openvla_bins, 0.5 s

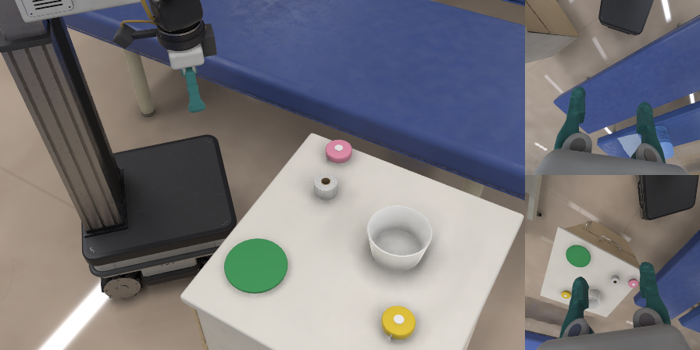R -108 -136 956, 7 66 75, -21 -72 66, 72. L 10 -574 1254, 7 66 75, -21 -72 66, 72. Camera 887, -7 -66 -75

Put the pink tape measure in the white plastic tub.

131 155 157 128 128 128 255 131 155 158 128 128 128 255
